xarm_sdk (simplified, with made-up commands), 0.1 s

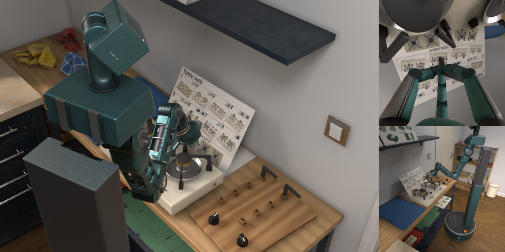R 563 51 187, 76 13 -63, 42 65 64, 3, tips 0 -8 152, 9 5 152, -9 5 152. Base. Camera -655 -604 1343, 68 38 -63, 49 -87 0
arm.set_servo_cartesian([562.8, 51.4, 186.7, 134.9, 26.0, 123.2])
arm.set_gripper_position(18)
arm.move_thumb(0.0, -8.1, 151.6)
arm.move_index(9.5, 5.5, 152.0)
arm.move_middle(-9.1, 5.2, 151.9)
base.move(0.0, 0.0, 0.0)

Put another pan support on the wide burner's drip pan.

arm.set_servo_cartesian([572.4, 85.3, 186.8, 151.7, 30.1, 147.9])
arm.set_gripper_position(33)
arm.move_thumb(0.0, 5.2, 144.1)
arm.move_index(-13.5, -4.5, 136.2)
arm.move_middle(13.9, -4.8, 135.9)
